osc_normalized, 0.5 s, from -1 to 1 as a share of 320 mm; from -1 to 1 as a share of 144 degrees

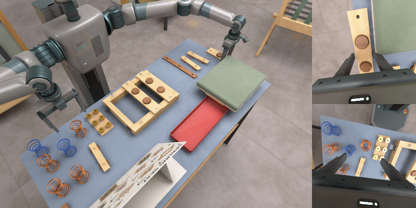R 434 -339 1052, 0 0 -100, 0 100 0, 128. L 663 658 873, 0 0 -100, -4 -100 0, 71. Base. Camera 1018 -389 1771, -41 41 -82, 73 68 -2

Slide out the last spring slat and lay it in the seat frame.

[0.000, 0.000, 0.000, 0.000, 0.000, 0.000, -1.00, 0.000, 0.000, 0.062, 0.000, 0.000, 0.000, 0.29, 0.000, 0.000, 0.000]
